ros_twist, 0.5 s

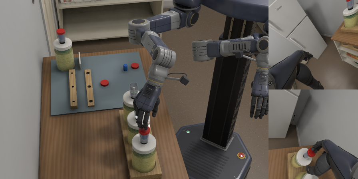R 677 -50 1119, 0 0 -100, 100 -1 0, 55, tips 15 12 125, 24 82 126, 7 82 127, -10 40 66, -21 39 59. L 357 238 1083, -1 0 -100, -94 -34 1, 96, tips 15 12 123, 21 -106 124, 4 -106 125, -13 -107 122, -28 -104 102. Base. Camera 1526 430 2158, -62 -40 -67, -54 84 0

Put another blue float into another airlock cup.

right_twist: {linear: {x: -0.002, y: 0.001, z: 0.065}, angular: {x: 0.00, y: 0.00, z: 0.00}}
right_gripper: {position: 0.054}
right_thumb: {thumb_x: 0.000, thumb_y: 0.000, thumb_z: 0.000}
right_index: {index_x: -0.002, index_y: -0.003, index_z: 0.000}
right_middle: {middle_x: -0.002, middle_y: -0.003, middle_z: -0.002}
right_ring: {ring_x: 0.000, ring_y: 0.000, ring_z: 0.000}
right_little: {little_x: 0.000, little_y: 0.000, little_z: 0.000}
left_twist: {linear: {x: -0.002, y: 0.000, z: 0.000}, angular: {x: 0.00, y: 0.00, z: 0.00}}
left_gripper: {position: 0.096}
left_thumb: {thumb_x: 0.000, thumb_y: 0.000, thumb_z: 0.000}
left_index: {index_x: 0.000, index_y: 0.000, index_z: 0.000}
left_middle: {middle_x: 0.000, middle_y: 0.000, middle_z: 0.000}
left_ring: {ring_x: 0.000, ring_y: 0.000, ring_z: 0.000}
left_little: {little_x: 0.000, little_y: 0.000, little_z: 0.000}
cmd_vel: {linear: {x: 0.000, y: 0.000}, angular: {z: 0.000}}
